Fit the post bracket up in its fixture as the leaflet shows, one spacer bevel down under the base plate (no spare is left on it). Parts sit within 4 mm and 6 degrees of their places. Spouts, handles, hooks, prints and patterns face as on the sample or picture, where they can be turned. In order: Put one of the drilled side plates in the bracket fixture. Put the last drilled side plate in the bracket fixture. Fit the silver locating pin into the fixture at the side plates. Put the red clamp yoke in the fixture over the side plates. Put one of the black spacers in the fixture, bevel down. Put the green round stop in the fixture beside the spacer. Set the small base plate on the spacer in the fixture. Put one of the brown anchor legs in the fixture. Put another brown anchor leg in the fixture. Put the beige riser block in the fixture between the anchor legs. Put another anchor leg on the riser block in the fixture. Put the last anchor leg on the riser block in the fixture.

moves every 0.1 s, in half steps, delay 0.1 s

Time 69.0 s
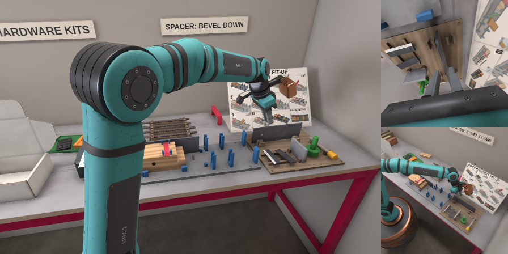C529 R585606441538592507483500598022

R506496500
hold
hold
R513502502
R529506506
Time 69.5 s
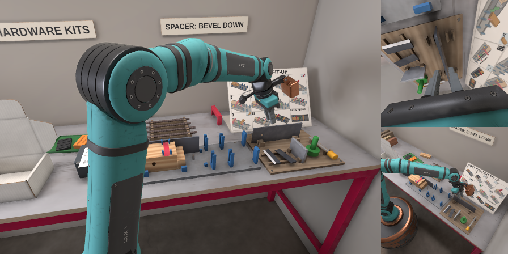C529 R586605441538592507482500598022

R555514510
R573522513
R579528513
R572534511
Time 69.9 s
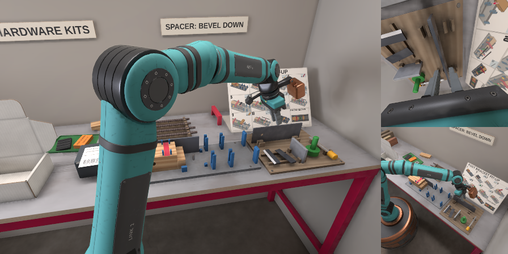C529 R596609443538592507482500598022

R552540507
R532546503
R517542501
R508534500
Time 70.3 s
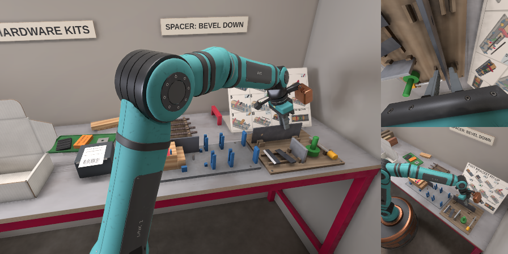C529 R603616444538592507482500598022

R503520500
hold
hold
R499498499
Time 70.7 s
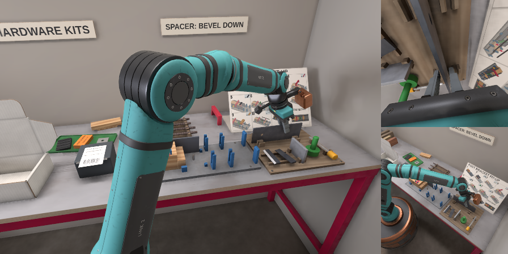C529 R603619445538592507482500598022

R499498499500500500478
hold
hold
hold
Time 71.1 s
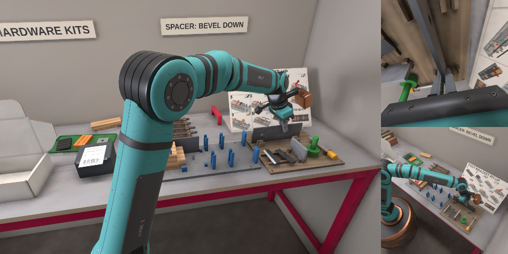C529 R603619445538592507482500598006

R499490499
R499478499
R499462499
R499440499
R499434499
R496438498
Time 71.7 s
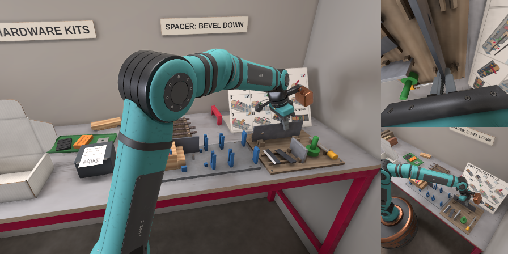C529 R604614445539592507482500598006

R497454500
hold
hold
hold
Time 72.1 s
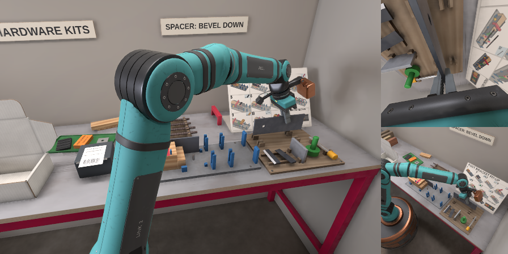C529 R603608445539592507482500598006

hold
R490474495
R484454491
R471418486
R459392481
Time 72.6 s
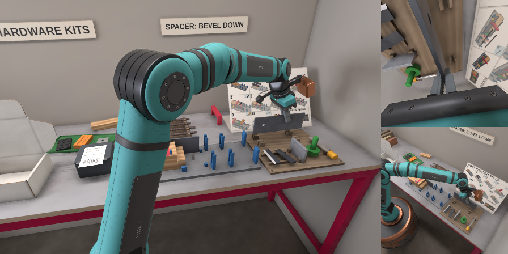C529 R602604444539592507482500598006

R447374477
R438372472
R423384464500502500500
R405402456
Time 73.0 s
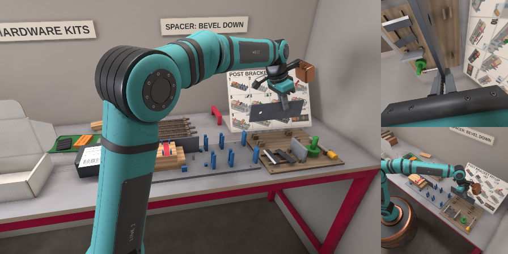C529 R594586441539592507482500598006

R388428450
R376452445
R372474440
R369486440
